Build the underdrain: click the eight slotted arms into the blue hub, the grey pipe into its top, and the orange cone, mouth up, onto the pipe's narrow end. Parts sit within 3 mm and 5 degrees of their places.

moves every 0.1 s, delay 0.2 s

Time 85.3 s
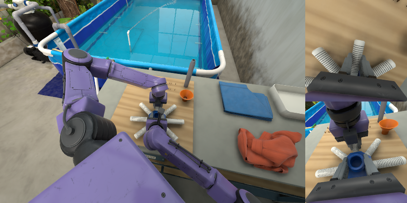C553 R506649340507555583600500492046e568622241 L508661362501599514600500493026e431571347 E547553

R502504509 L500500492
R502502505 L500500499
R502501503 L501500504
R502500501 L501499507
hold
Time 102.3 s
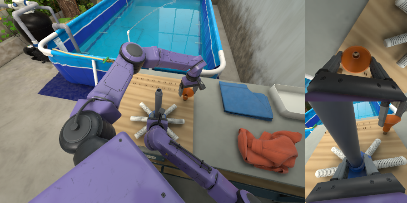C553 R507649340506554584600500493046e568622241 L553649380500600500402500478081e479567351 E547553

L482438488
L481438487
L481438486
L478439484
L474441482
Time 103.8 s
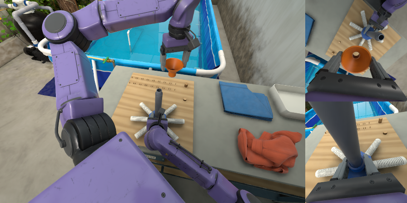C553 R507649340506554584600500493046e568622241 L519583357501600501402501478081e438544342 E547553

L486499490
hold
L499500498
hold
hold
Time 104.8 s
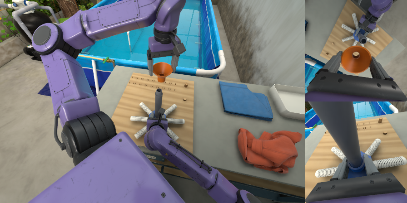C553 R507649340506554584600500493046e568622241 L509582348500600500403500478081e428550340 E547553

L494502476
L497502485
L499505493
L500508498
L500511500
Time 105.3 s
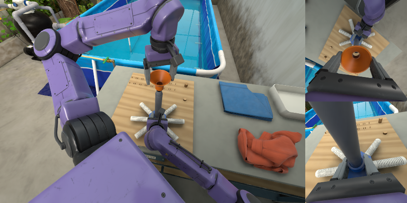C553 R507649340506554584600500493046e568622241 L506583338500600500403500478082e426553341 E547553

L500512500
L500514499
L500517499
L500519500
L500518500
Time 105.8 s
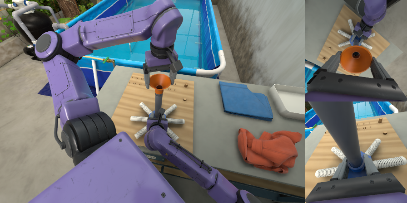C553 R507649340506554584600500493046e568622241 L506588337500600500403500478085e426556341 E547553

L500516500
L500516500
hold
hold
hold
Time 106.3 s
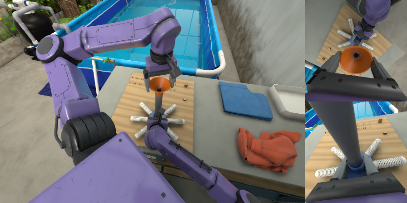C553 R507649341506554584600500493046e568622241 L507592338501600501403501477087e425558342 E547553

hold
L499506500
L499501500
L499498500
L499496500
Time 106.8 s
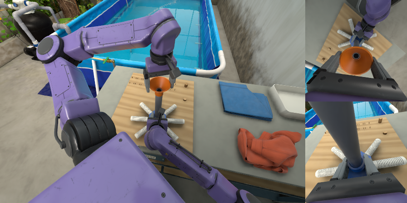C553 R507649341506554584600500493046e568622241 L507593338501600501403501477086e425558342 E547553

hold
L500496499
hold
hold
hold
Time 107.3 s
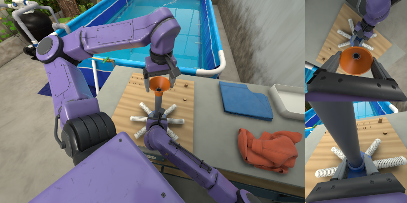C553 R507648340506555584600500493046e568622241 L506592337501600500403501478086e425558341 E547553

L499497499500500501510
hold
hold
hold
R500499500500500500519 L501500500
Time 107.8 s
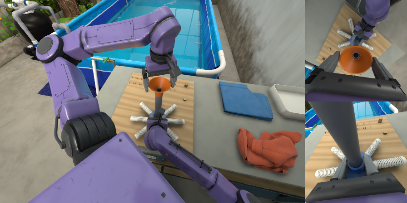C553 R507649340506554584600500493046e568622241 L506592337500600501403501477094e425557341 E547553

L500496500
R499499499 L500490500
R499497495 L499481502
R499494490 L499475507502500500500
R500489482 L497475519506500501500
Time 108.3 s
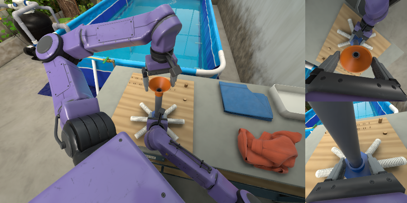C553 R507648340506554584600500493065e568622241 L506590337500600500403500478094e425556341 E547553

R500484474 L494479532511500502500e502493498
R505480468 L491484545515500503500e500497499
R511478466 L490487553517500504500e499498499
R520476464 L489488557519500504500
R527476463e534494481 L489488558519500504500
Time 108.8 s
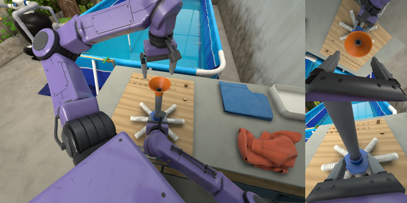C553 R507643332506554584600500493065e573621239 L505581347498599511403501478094e426553340 E547553

R531475463e535493478 L489488557519500504500
R531477465 L490488554519500504500
R525481472 L492491544516500503500e499504501
R519486480 L494493532512500502500e502506503
R511492489 L496497518e501505502
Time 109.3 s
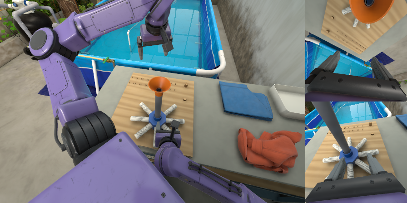C553 R517633316506554584600500493065e587618231 L500575372493593537402501478094e425552340 E547553

R505497495
hold
L500499500
hold
hold
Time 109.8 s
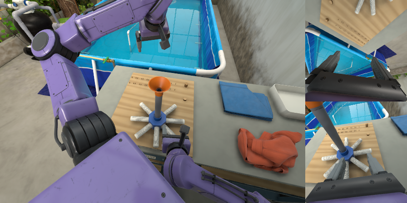C553 R522629311506554584600500493065e592616227 L498574380491588546402502478094e425553340 E547553

hold
hold
L500500500
hold
hold
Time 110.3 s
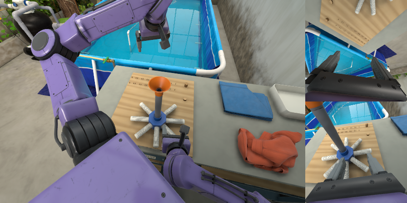C553 R522629311506554584600500493065e592616228 L498573380491588546402502478094e425553340 E547553

hold
hold
hold
hold
hold
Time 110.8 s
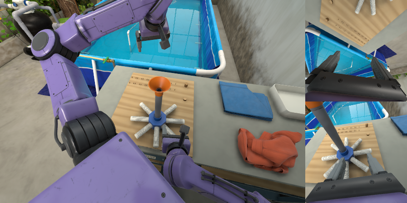C553 R522629311506554584600500493065e592616228 L498574380491588546402502478094e425553340 E547553

hold
hold
hold
hold
hold
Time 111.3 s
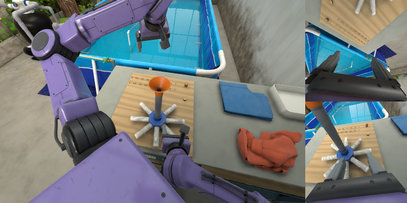C553 R522629311506554584600500493065e592616228 L498574380491588546402502478094e425553340 E547553

done
